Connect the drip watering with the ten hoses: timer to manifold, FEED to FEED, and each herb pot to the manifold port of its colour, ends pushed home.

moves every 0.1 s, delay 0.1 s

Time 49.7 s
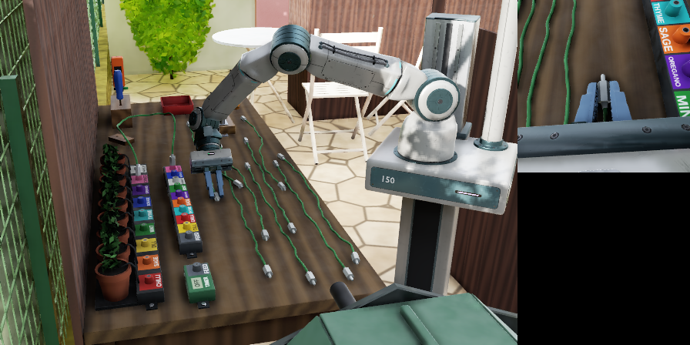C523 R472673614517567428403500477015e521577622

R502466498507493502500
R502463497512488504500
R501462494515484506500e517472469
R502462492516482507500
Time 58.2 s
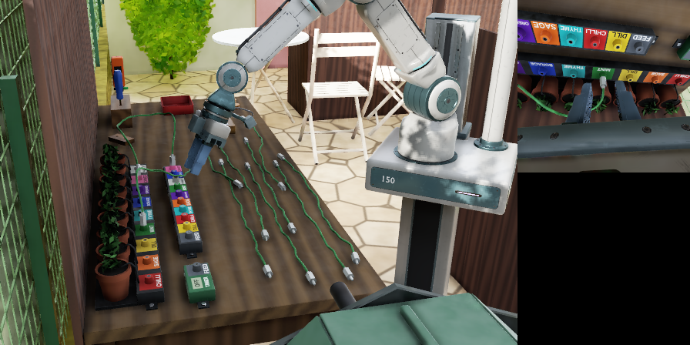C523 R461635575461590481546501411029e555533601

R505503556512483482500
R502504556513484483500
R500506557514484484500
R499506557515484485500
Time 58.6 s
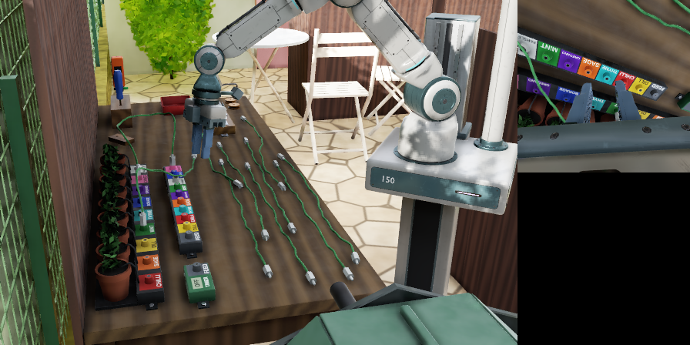C523 R464636599490599491566500425029e548537609

R497507557516484487500
R495508556517484488500
R493508556518484489500
R490509555518484490500e480527497
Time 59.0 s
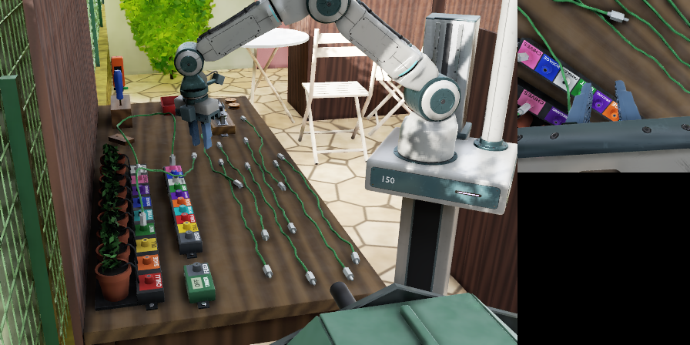C523 R463639623510598514582500443029e538547612

R487510554518484491500
R484512551519484492500
R481514548520484493500
R478514540520484495500
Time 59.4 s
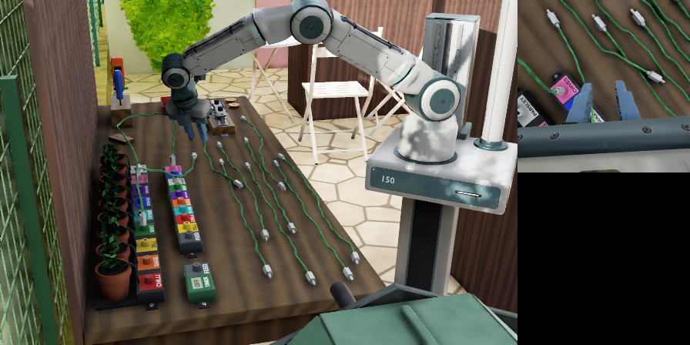C523 R458643646517589543593500464029e530559612

R477513529518485496500
R478512518513489498500
R483511510508493500500
R491506504
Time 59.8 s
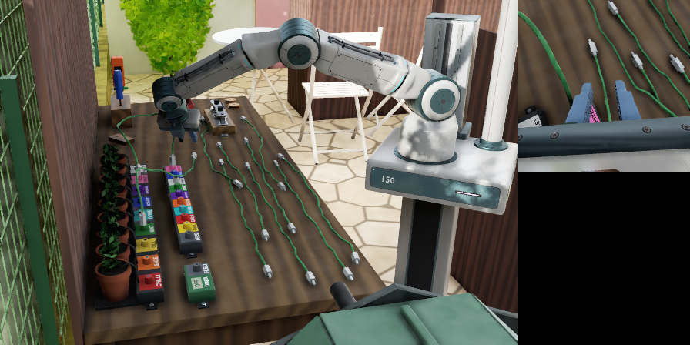C523 R449649660512574566599499483029e523573610

R498501500501499500500
hold
R500500500
hold
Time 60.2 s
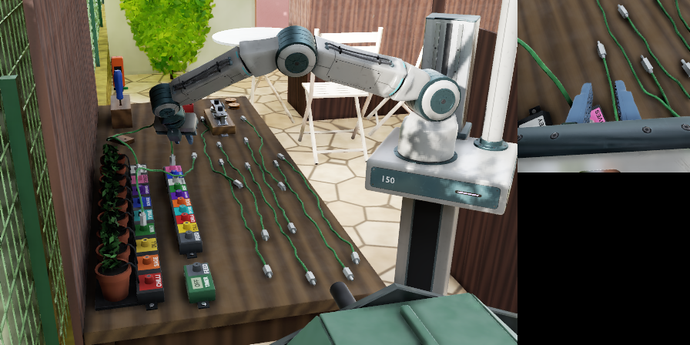C523 R447650661510572569599499486029e522576609

hold
R501507513500498501500
R502515527501495502500
R504522540501492501500
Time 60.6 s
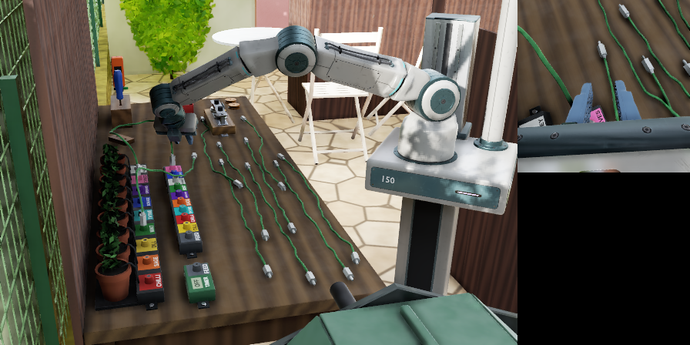C523 R447651663509572569599500487029e522575610

R504525543501490501500
R504527542500489501500
R504527536500490500500
R503525529501493500500
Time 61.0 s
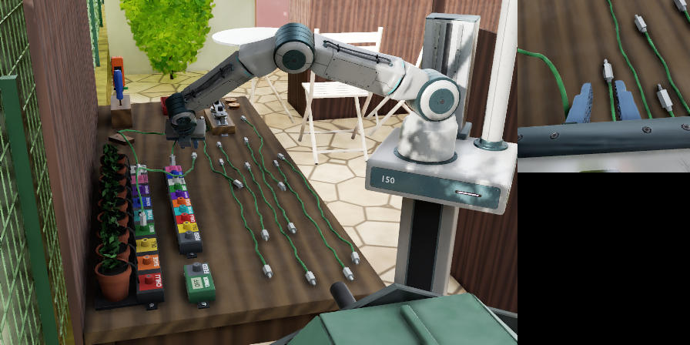C523 R449661680498571571600501501029e522575615

R502522521501496500500
R502517513
R501513507
R500507503
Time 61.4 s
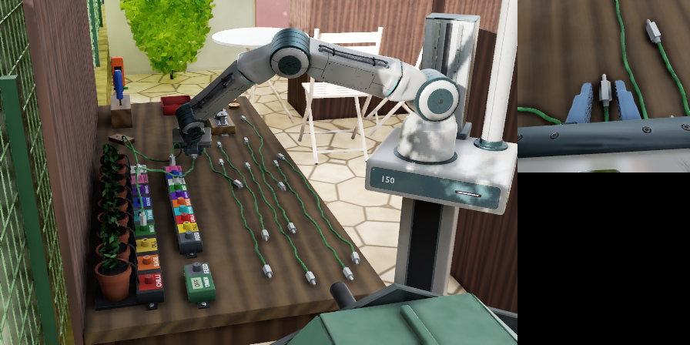C523 R450671690494570571600501508029e520579619

R500502501
hold
R500500500500500500471
hold
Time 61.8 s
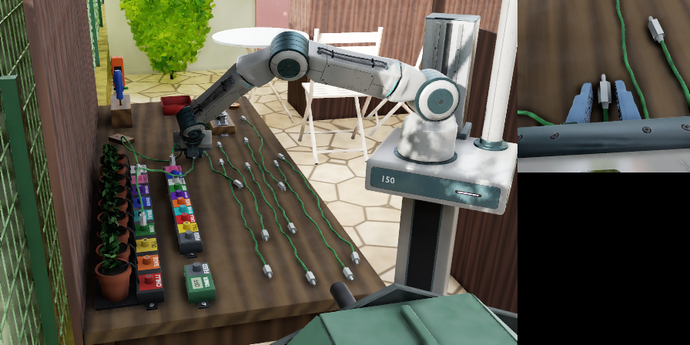C523 R450673691494570571600501508029e520581620

hold
hold
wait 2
R501489499499500500500
R501477498497502500500
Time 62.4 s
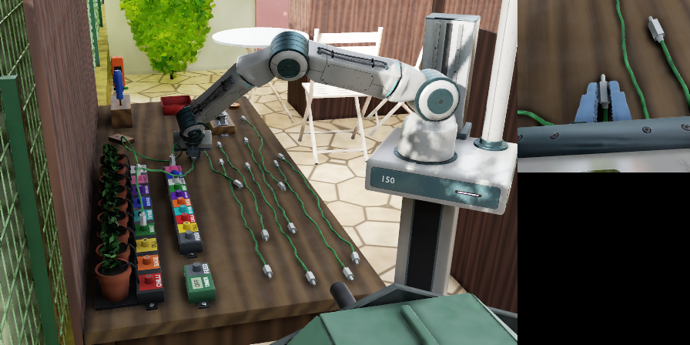C523 R450672691494570571600501508015e520581620

R502468494493506500500
R504467491488511499500
R505467486484515500500
R506469482482517501500
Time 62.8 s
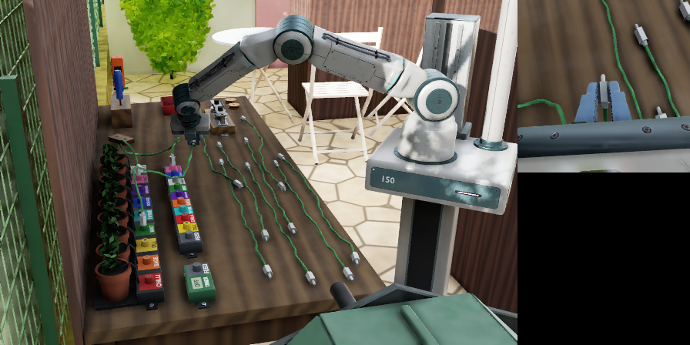C523 R451659688501579561600501496015e523572624

R506472476481517502500
R507475471481517503500
R507479467481517505500
R507483463482517506500
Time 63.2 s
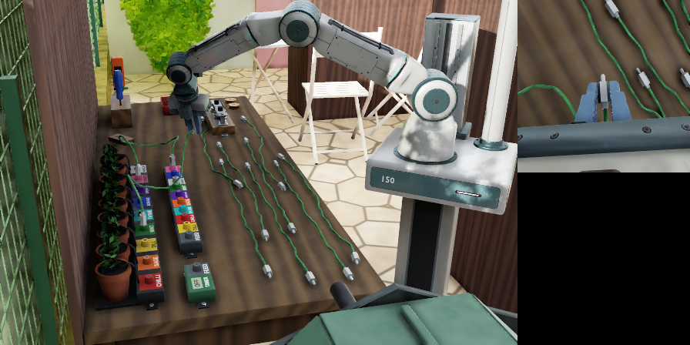C523 R454648677510593536596501471015e527563632

R507488461482518507500
R507492460483518508500
R506494460483517509500
R506495460484517510500
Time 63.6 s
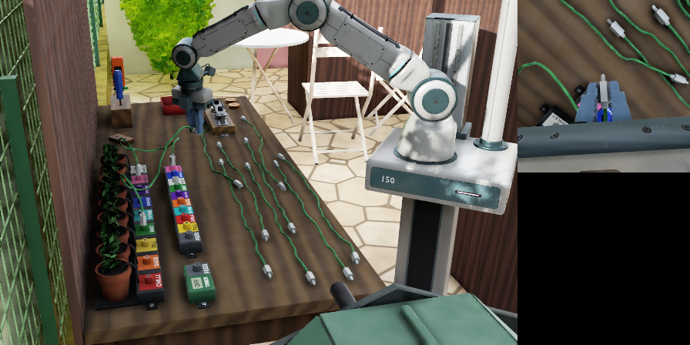C523 R457643660504599510585502447015e533554634

R505496460485517511500
R504498460485517512500
R502499460486517513500
R501499461487517514500
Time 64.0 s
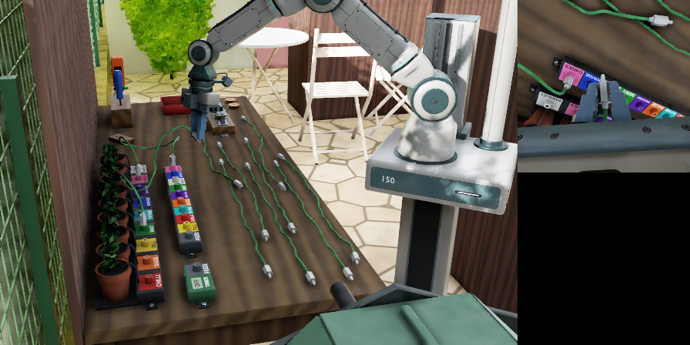C523 R458642643486598489568501427015e541543634

R500499461488516515500
R498499462489516516500
R491499464490517516500
R484502467491517517500
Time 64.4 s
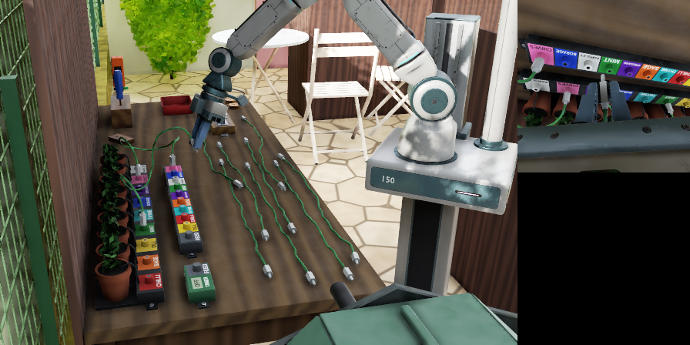C523 R457642627460589479548501412015e549536634

R478510478493517517500
R475519490494516516500
R480525497496513513500
R488527500497509510500
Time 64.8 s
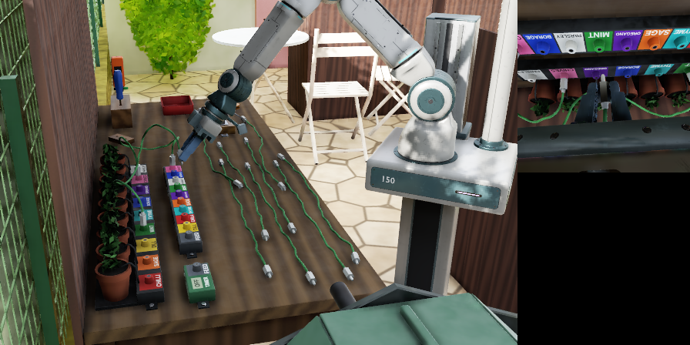C523 R448648618436575484525501403015e546539642

R495524500
R498519501
R499511500500500501500
hold
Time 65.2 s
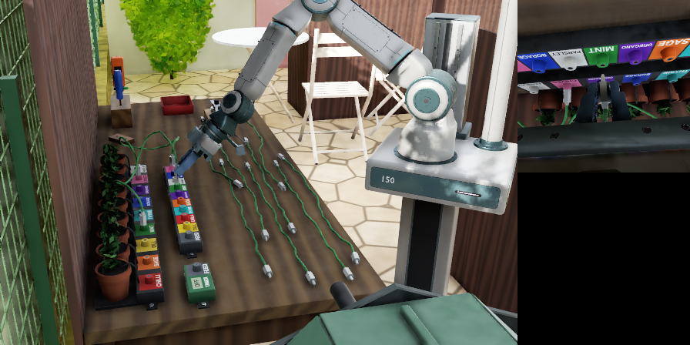C523 R446657619431571486520500402015e540551655

hold
hold
hold
R500502499500499500500
R500504499
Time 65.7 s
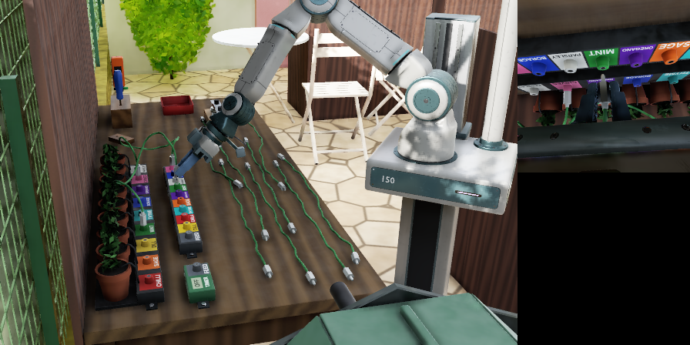C523 R446657619430570487520501402015e540552656

R500506499500499501500
R500506500
R501506500
R500505500
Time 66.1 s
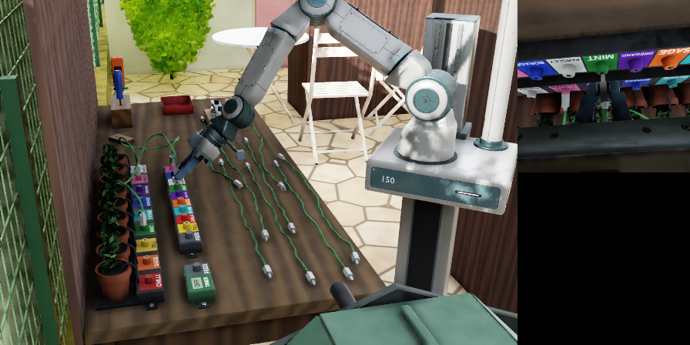C523 R446660618430570485521501402015e539555658

R500506500
R500507500
R500509500e497507503
R501510500e497507503
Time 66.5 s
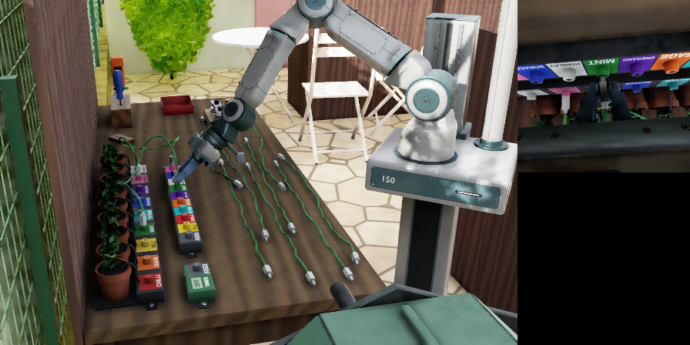C523 R446661618429569486521501402015e538557659

R501511500500500498500e496507501
R501513500
R500515500
R500517500
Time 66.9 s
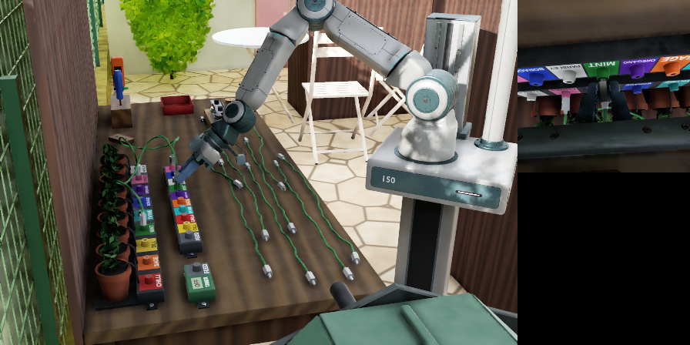C523 R446662618428568486521501402015e538558661

R500519500
R500521500
R500521500
R500522500
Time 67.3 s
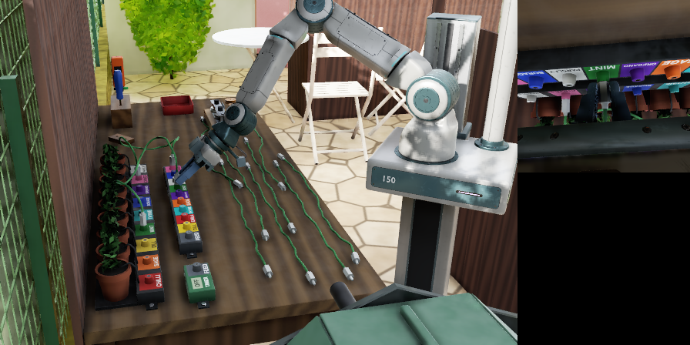C523 R446663619428568485521501402015e537560662

R500524500
R497502500500500499500
hold
hold
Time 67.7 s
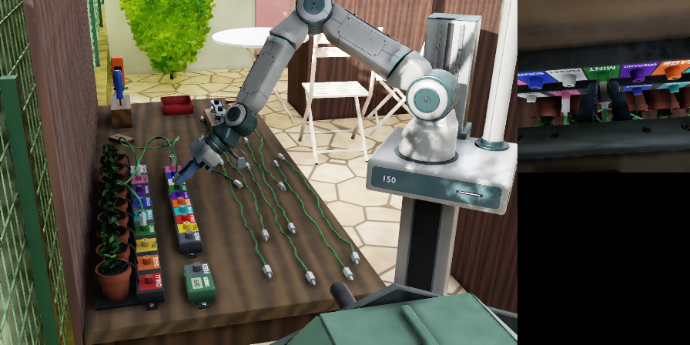C523 R446663619427567485521501402015e537560662

hold
hold
hold
R498500500
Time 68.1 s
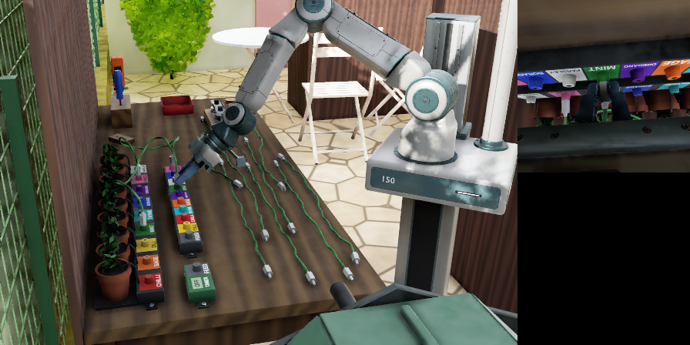C523 R446663619428568485521501402015e537559661

R498498500
hold
hold
R500500500500500500500
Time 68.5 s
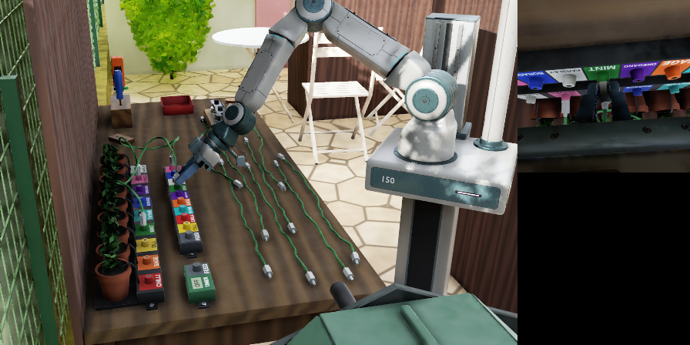C523 R446663619429569485521501402015e537559661

hold
hold
hold
R500500500500500500514
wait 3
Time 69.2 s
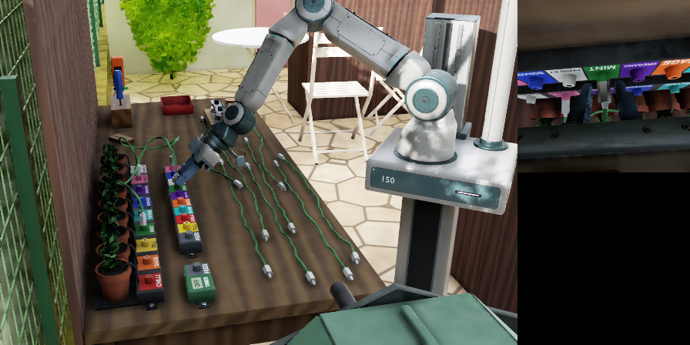C523 R446663619429569485521501402029e537559661

R502497500500500501500
R507490501
R513485503
R516483503500501497500
R516487503501502494500
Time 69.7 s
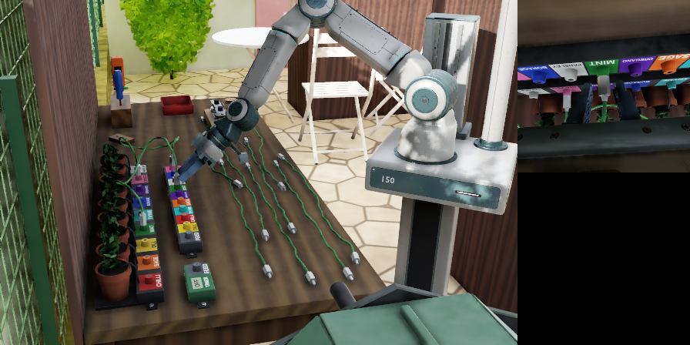C523 R449660619428568485521501402029e540555662

R514491501503503490500
R513494501503504488500e508470451
R512494500502505488500
R512498501502505488500
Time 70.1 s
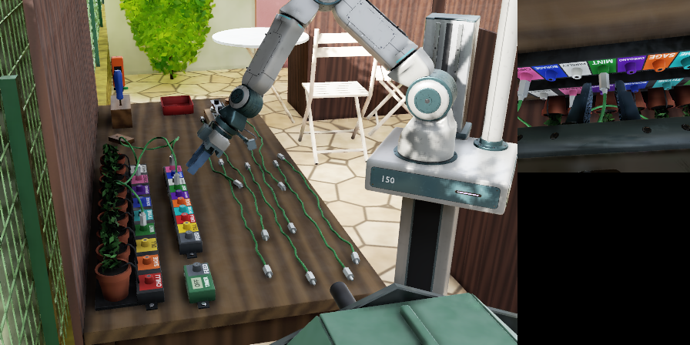C523 R455655620437577490517501401029e545543648

R509495499502504491500
R507494497501504493500
R507495500501504492500
R507496499501504492500
